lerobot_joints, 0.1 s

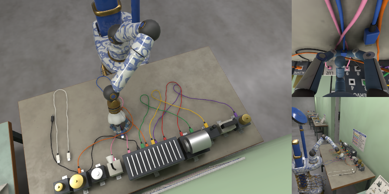R joints 147 -44 110 115 89 44 -139, 582 -156 16, 54 -8 -84, 53 81 26, 16, tips 0 -4 144, 14 17 141, 18 -11 95. Torso joints 402. Base. Camera 861 -139 1086, -37 16 -92, 34 94 2
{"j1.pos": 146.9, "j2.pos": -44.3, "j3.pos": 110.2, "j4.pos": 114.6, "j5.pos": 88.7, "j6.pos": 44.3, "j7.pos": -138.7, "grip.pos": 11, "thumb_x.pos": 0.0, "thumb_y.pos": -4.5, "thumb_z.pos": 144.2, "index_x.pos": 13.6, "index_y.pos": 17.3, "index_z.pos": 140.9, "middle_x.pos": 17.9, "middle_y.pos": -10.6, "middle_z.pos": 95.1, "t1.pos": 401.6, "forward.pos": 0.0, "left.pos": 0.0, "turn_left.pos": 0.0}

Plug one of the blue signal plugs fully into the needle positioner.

{"j1.pos": 146.8, "j2.pos": -42.4, "j3.pos": 108.5, "j4.pos": 116.6, "j5.pos": 87.7, "j6.pos": 44.9, "j7.pos": -140.5, "grip.pos": 0, "thumb_x.pos": 0.0, "thumb_y.pos": 10.3, "thumb_z.pos": 134.2, "index_x.pos": -0.7, "index_y.pos": -3.3, "index_z.pos": 129.9, "middle_x.pos": 18.0, "middle_y.pos": -10.7, "middle_z.pos": 94.8, "t1.pos": 401.7, "forward.pos": -0.1, "left.pos": 0.0, "turn_left.pos": 0.0}
